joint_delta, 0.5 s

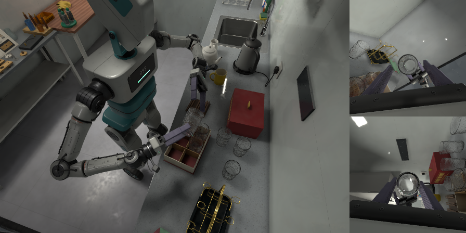R joints -5 56 -9 128 -41 22 20, 440 -118 293, 53 84 12, -10 20 -98, 68. L joints 39 60 -46 132 -90 19 45, 429 18 319, 39 -92 -8, -38 -24 89, 97. Torso joints 377. Base. Camera 611 -519 1000, -29 50 -81, 87 48 -1

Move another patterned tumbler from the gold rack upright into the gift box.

R459444508502504516462491 L500501500501499499501500
